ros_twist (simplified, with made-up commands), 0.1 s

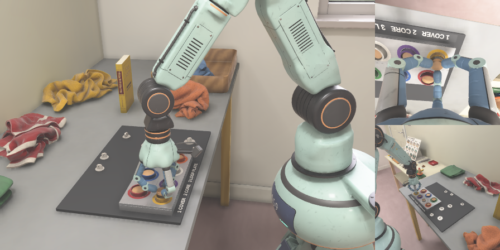R 397 20 55, 0 0 -100, 70 71 0, 20, tips 0 -19 132, 15 8 132, -15 9 133. Base. Camera 484 840 633, -17 -88 -44, -98 20 -3

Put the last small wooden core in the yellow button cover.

twist: {linear: {x: 0.002, y: 0.004, z: -0.015}, angular: {x: 0.00, y: 0.00, z: 0.00}}
gripper: {position: 0.005}
thumb: {thumb_x: 0.000, thumb_y: 0.000, thumb_z: 0.000}
index: {index_x: 0.000, index_y: 0.000, index_z: 0.000}
middle: {middle_x: 0.000, middle_y: 0.000, middle_z: 0.000}
cmd_vel: {linear: {x: 0.000, y: 0.000}, angular: {z: 0.00}}
